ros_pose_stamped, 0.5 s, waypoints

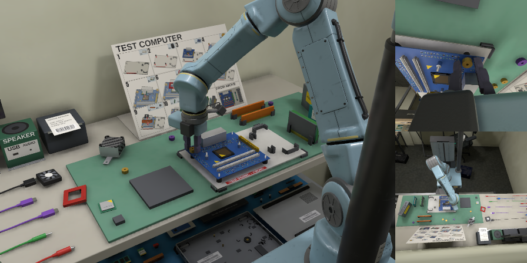R 504 88 53, 0 -1 -100, 94 34 0, 22. Base. Camera -257 564 625, 73 -46 -50, -55 -84 -2
pose: {position: {x: 0.5039, y: 0.0883, z: 0.0525}, orientation: {x: 0.577, y: 0.817, z: -0.002, w: 0.002}}
gripper: {position: 0.0224}
base: {forward: 0.0000, left: 0.0000, turn_left: 0.000}

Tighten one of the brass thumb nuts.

pose: {position: {x: 0.5122, y: 0.0805, z: 0.0519}, orientation: {x: 0.102, y: 0.995, z: 0.001, w: 0.002}}
